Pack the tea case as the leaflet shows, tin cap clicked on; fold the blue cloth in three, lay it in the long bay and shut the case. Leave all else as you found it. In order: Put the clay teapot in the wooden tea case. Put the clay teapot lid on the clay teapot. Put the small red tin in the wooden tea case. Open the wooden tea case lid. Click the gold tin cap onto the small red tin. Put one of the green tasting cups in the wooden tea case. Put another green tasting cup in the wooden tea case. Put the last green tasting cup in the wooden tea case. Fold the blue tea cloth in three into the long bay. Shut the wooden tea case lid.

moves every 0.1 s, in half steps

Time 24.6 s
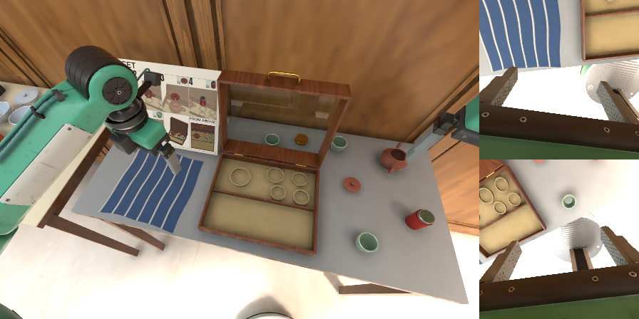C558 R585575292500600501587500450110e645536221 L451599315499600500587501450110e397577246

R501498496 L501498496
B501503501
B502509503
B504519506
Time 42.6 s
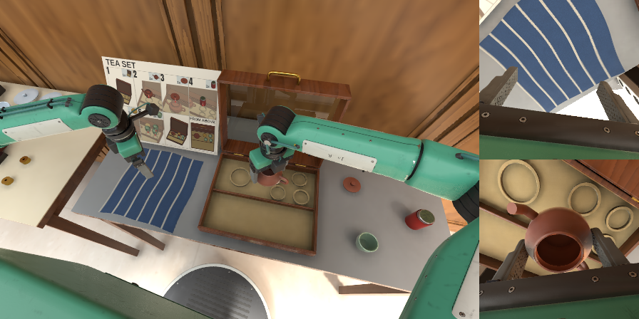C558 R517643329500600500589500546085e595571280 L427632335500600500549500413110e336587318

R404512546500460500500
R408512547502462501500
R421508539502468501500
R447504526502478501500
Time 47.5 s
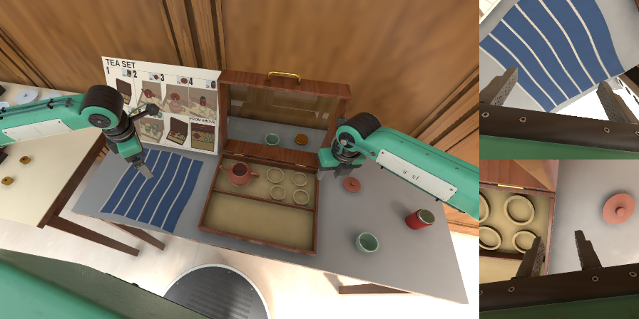C558 R570649329500600500600500505043e616573251 L427632335500600500549500413110e336588318

R604514504500532500500e517506463
R601516502500532500500e512508472
R592514504501530498500e510502476
R571510503501522498500
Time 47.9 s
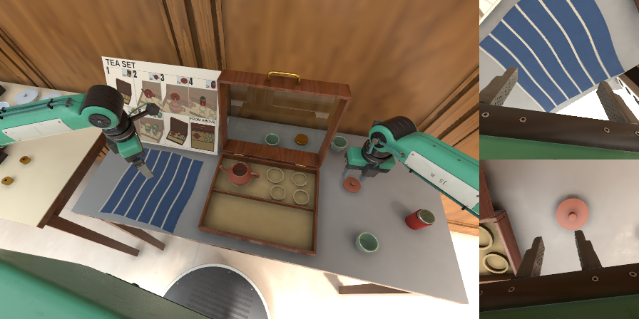C558 R590653329500600500598500482043e619573244 L427633335500600500549500413110e336588318

R546506503500514500500
R521500501
R505500497501502498500
hold
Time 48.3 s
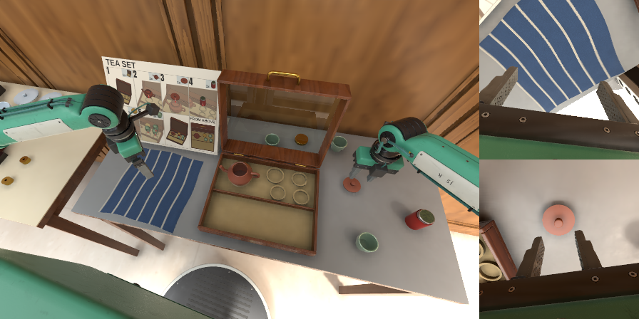C558 R594653329500600500598500478043e619574242 L427632335500600500549500413110e336588318

R498498499
R500500500
R500508500
R499520502
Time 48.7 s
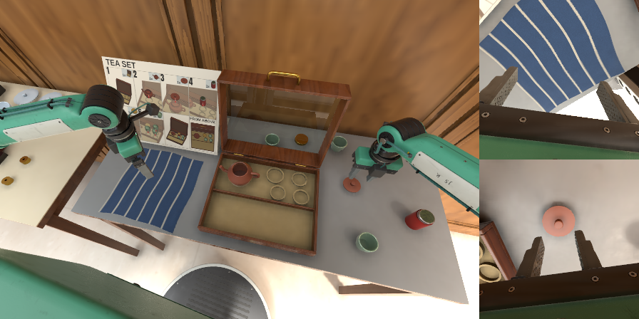C558 R594655330500600500598500478043e619574243 L427632335500600500549500413110e336588318

R499534502
R501544504
R501546503
R500542500
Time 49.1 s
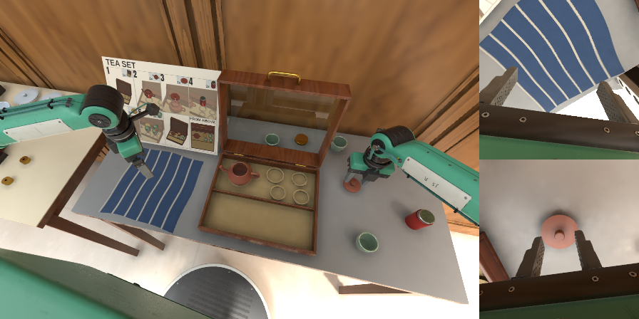C558 R595664331500600500598500478043e618578245 L427632335500600500549500413110e336588318

R499530497
R499520497
hold
hold
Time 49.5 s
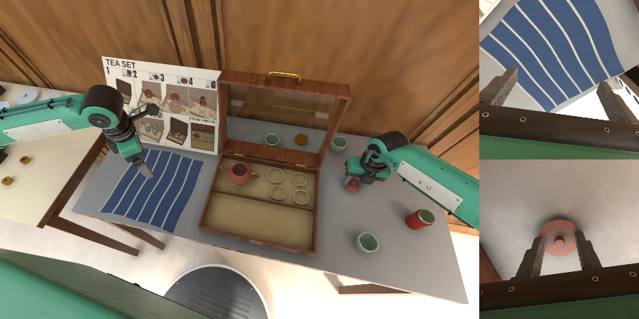C558 R595668331500600500598500478043e618580246 L427632335500600500549500413110e336588318

hold
R501498498502500501468
hold
hold
hold
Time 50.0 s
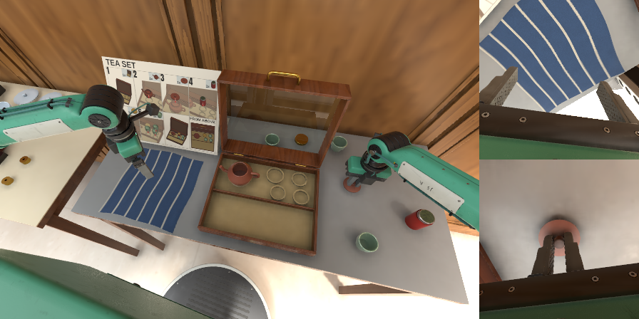C558 R595667331500600501598500478014e618580246 L427632335500600500549500413110e336588318

R496492499
R494480498
R483462494
R463444490
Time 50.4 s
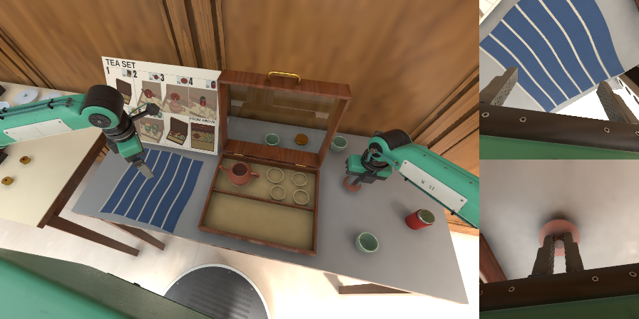C558 R593664330500600501598500478014e618579245 L427632335500600500549500413110e336588318

R439436486
R422436482e496474513
R410442480e494472519
R405448482
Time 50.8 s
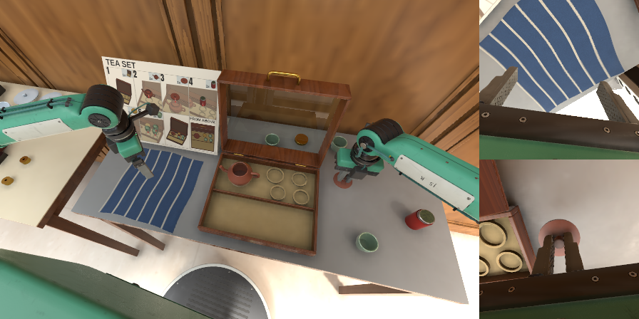C558 R578651328500600501598500478014e618573246 L427632335500600500549500413110e336588318

R400456485497500501500
R398460491
R394472496
R392480501
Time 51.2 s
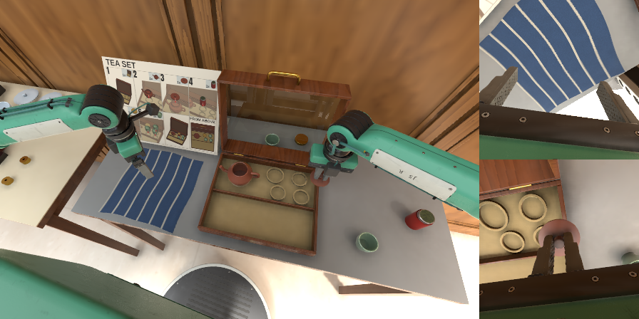C558 R557644326500600500598500478014e614570254 L427632335500600500549500413110e336589318

R392488506e457496572
R391492510e448498578
R391496516e439500581
R391498522
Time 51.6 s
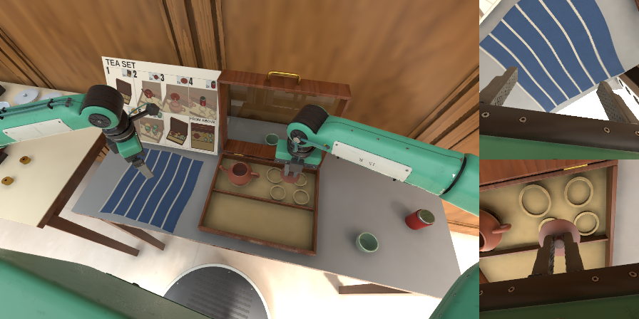C558 R534642329500600500598500478014e604570270 L427633335500600500549500413110e336588318

R396498528
R396498532
R399498536
R404498539
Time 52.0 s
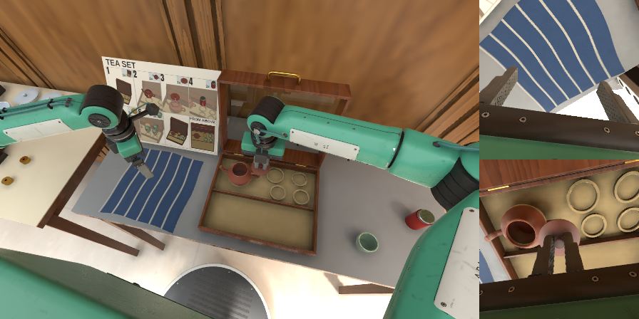C558 R512642336500600500598500478014e589571286 L427632335500600500549500413110e336588318

R421498534
R445498524
R471498511
R490498503
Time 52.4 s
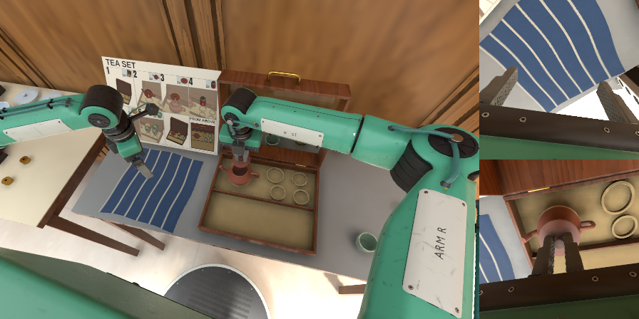C558 R499642342500600500598500478014e578572293 L427633335500600500549500413110e336588318

hold
hold
hold
R501502492
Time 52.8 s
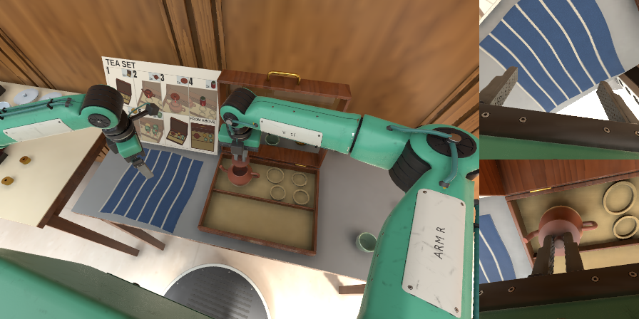C558 R499642342500600500598500478014e578572294 L427632335501600500549500413110e336588318

R499506485
R498514480
R496520480
R499526485e497508501
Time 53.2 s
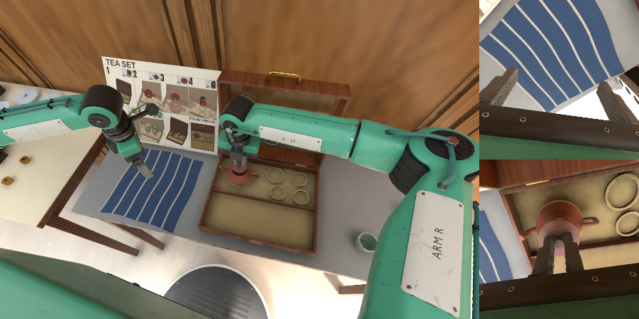C558 R498646339500600500598500478014e578574293 L427632335500600500549500413110e336588318

R499526491
R499522496
R501516496
R503510497
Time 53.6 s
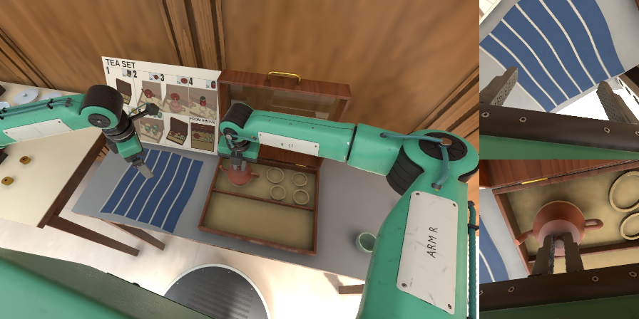C558 R498650338500600500598500478014e578576293 L427632335500600500549500413110e336588318

R501506496500500500512
R501502498
hold
hold
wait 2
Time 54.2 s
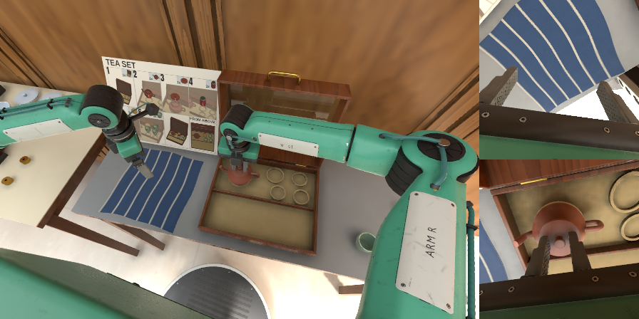C558 R498651338500600500598500478026e578576293 L427632335500600500549500413110e336588318

R506486496
R513474494500500500504
R535462489
R560462480500500500505
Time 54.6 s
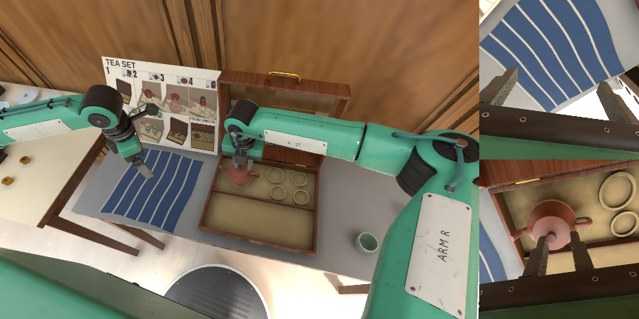C558 R503646337500600500598500478035e581574292 L427633335501600500549500413110e336588318

R587468475
R601476469500500500505
R609482465
R609484465500500500505
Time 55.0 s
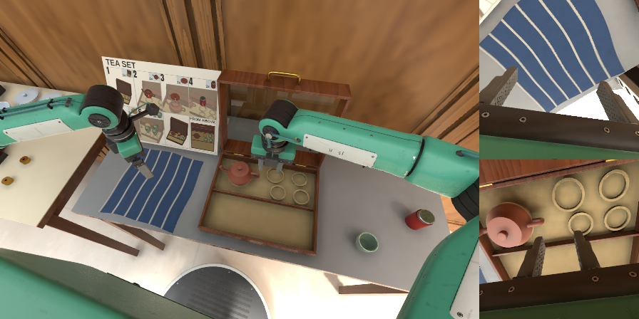C558 R524641331500600500598500478045e597570279 L427632335501600500549500413110e336588318

R608486467
R608488467500500500505e564488418
R611490466e558488416
R608492467500500500505e552494416
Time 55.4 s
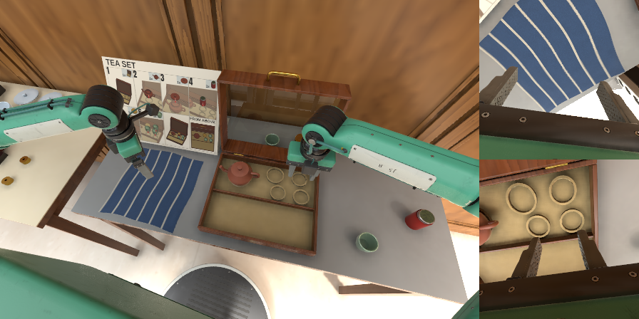C558 R547639324499600500598501478055e610568261 L427632335501600500549500413110e336589318

R610494468e545498416
R609498465499502497505e541502417
R610498468e537502415
R610500468500500500504e530502417
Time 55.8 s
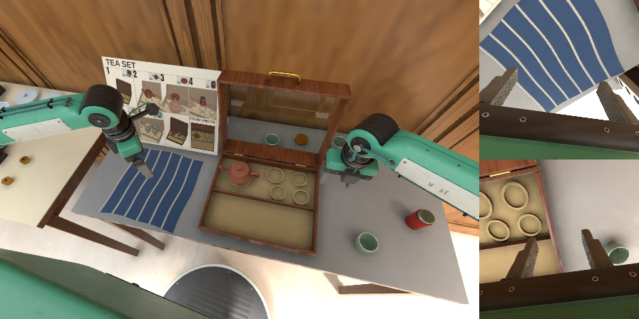C558 R570638317500600500597500478064e619568242 L427632335500600500549500413110e336588318

R608502467e526502418
R608502467500500500503
R608504469
R608510469
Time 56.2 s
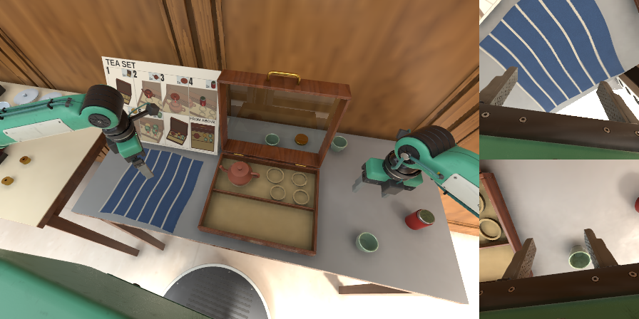C558 R592640310499600500598501478067e624569225 L427632335500600500549500413110e336588318

R608514467
R608516469501500498503
R606520468e505504453
R604522468e504502463
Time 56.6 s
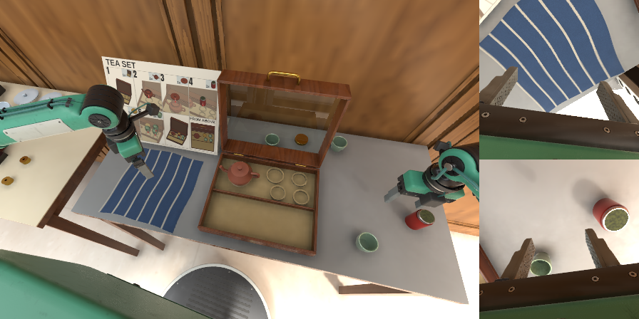C558 R615644303500600500598500478070e625571213 L427632335500600500549500413110e336588318

R601524469e501504471
R594522473e501506479
R573516478
R545510486
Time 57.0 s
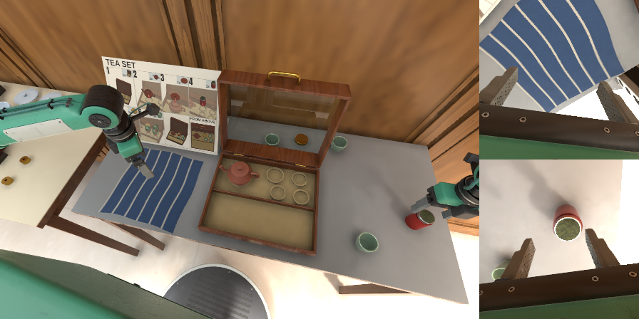C558 R632648298500600500598500478070e625571207 L427632335500600500549500413110e336588318

R520504492
hold
hold
hold
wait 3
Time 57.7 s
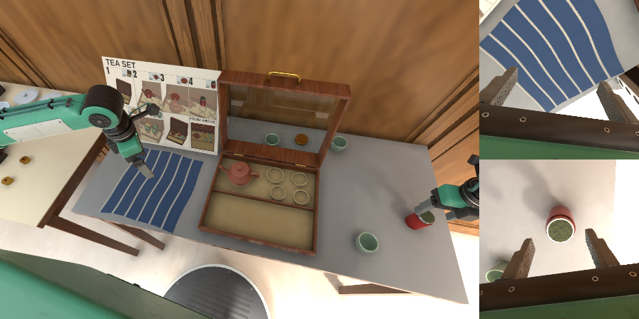C558 R634649298500600500598500478070e625572207 L427632335500600500549500413110e336588318

R496498501
hold
hold
hold
R501506498
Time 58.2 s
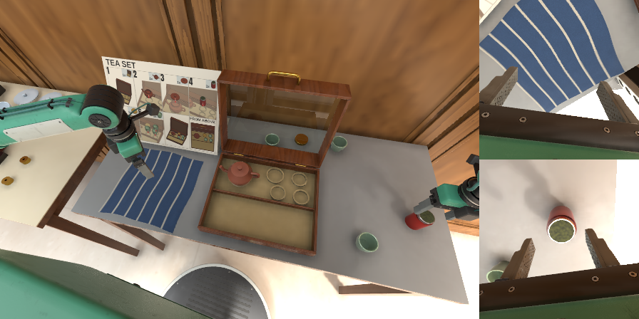C558 R633649298500600500598500478070e625572207 L427632335500600500549500413110e336588318

R503518499
R503532499
R503542499
R502544501
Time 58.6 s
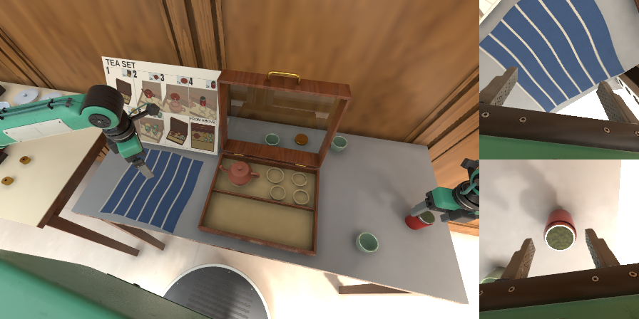C558 R634655298500600500598500478070e625573209 L427632335500600500549500413110e336588318

R500538500
R498526499
R499518497
hold
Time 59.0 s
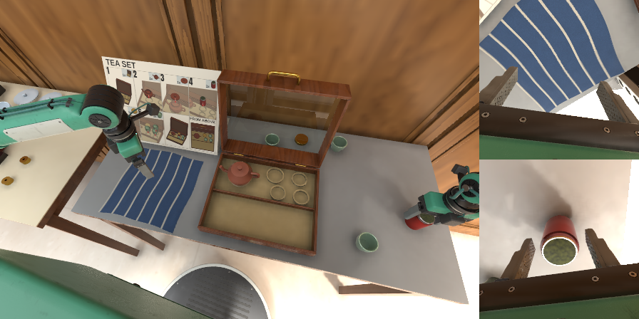C558 R634662298500600500598500478070e625575210 L427632335500600500549500413110e336588318

hold
hold
R499498497500500500473
hold
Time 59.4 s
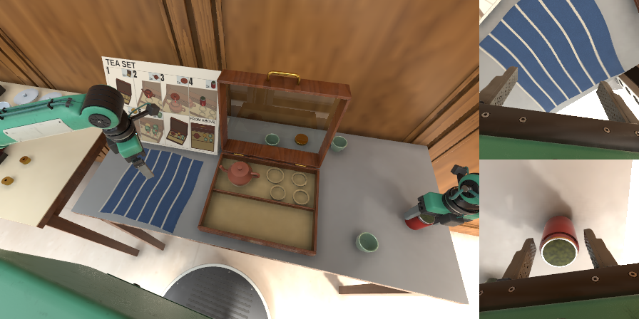C558 R634662298500600500598500478056e625575210 L427632335500600500549500413110e336588318

hold
R498498499
hold
R498498499500500500496
R496492499
R494480500
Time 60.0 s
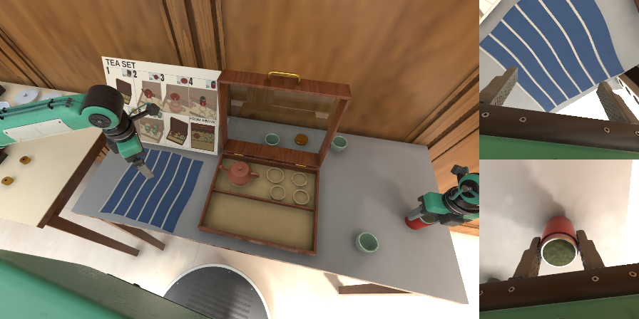C558 R634662298500600500598500478047e625575210 L427632335500600500549500413110e336588318

R481464506
R459452516
R435448524e500484519
R415454532e500484532
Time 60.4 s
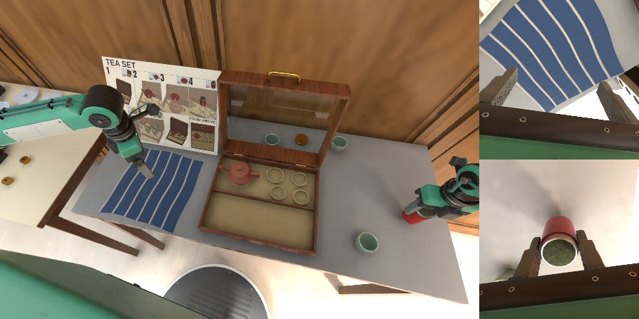C558 R627654301500600500598500478047e625573211 L427632335500600500549500413110e336588318

R405462537e499486542
R399468537
R399472537
R397478537
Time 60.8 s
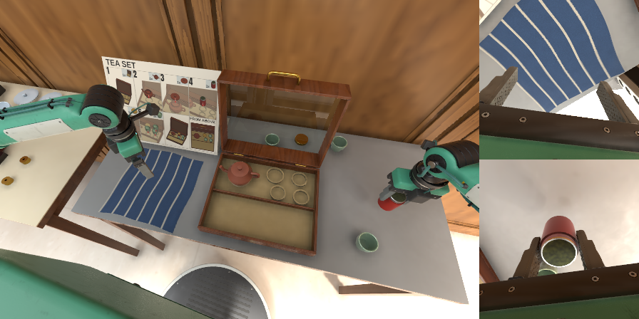C558 R607647310500600500597500478047e625571220 L427632335500600500549500413110e336588318

R397484537
R396488539
R395490541e480496578
R396494539e477496581
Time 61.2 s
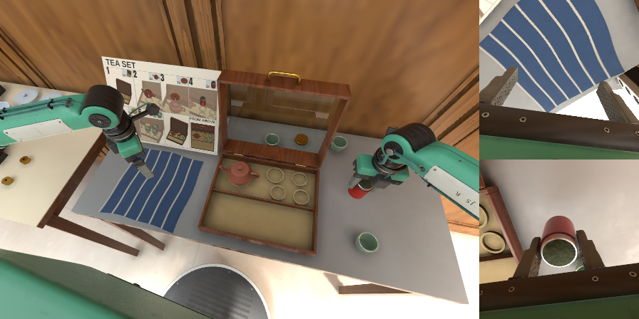C558 R585645318500600500597500478047e622570234 L427632335500600500549500413110e336588318

R396496539e469496586
R396498539
R398496539500502500500
R396498539
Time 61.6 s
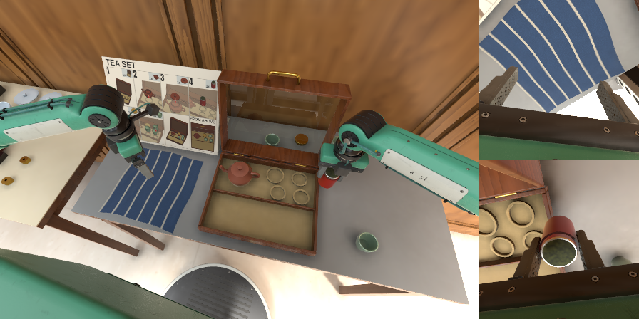C558 R564644327500600500597500477047e615570252 L427632335500600500549500413110e336589318

R396498539
R398498539e446502583
R399498537e441500581
R403498537e438500578
